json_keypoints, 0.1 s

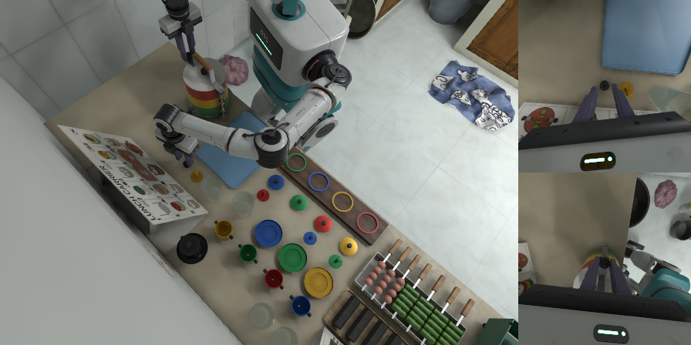R 357 -163 188, 0 0 -100, -97 -23 0, 25. L 527 136 47, 0 0 -100, -53 85 0, 36. Base. Camera 568 676 1045, -23 -34 -91, -88 48 4
{"right": {"points": [357.6, -163.3, 307.9, 379.2, -158.1, 187.9, 335.7, -168.5, 187.9]}, "left": {"points": [526.6, 136.8, 166.5, 511.7, 160.5, 46.5, 541.3, 112.5, 46.6]}, "base": [0.0, 0.0, 0.000]}

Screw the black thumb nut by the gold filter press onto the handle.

{"right": {"points": [357.7, -163.3, 307.1, 367.0, -161.0, 187.1, 347.6, -165.6, 187.2]}, "left": {"points": [526.6, 136.8, 156.5, 511.7, 160.5, 36.5, 541.3, 112.4, 36.6]}}
